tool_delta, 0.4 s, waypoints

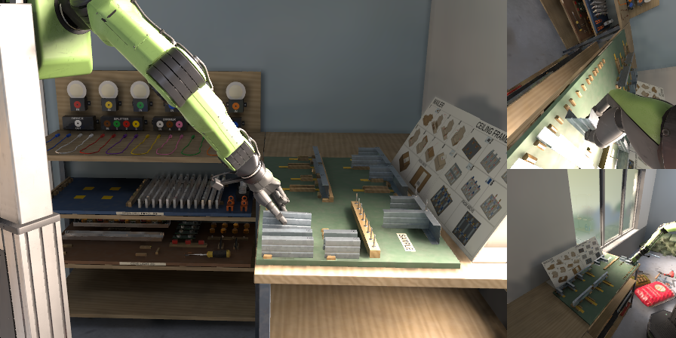R 74 505 1291, 56 78 -28, 17 23 96, 0, tips 14 39 124, 25 48 125, 5 52 124, -10 42 56. Base. Camera 579, 0 28 96, 100 0 0

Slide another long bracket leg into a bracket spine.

R470493459514497495501t502519492i496491496m500493496r500499500 B500500500
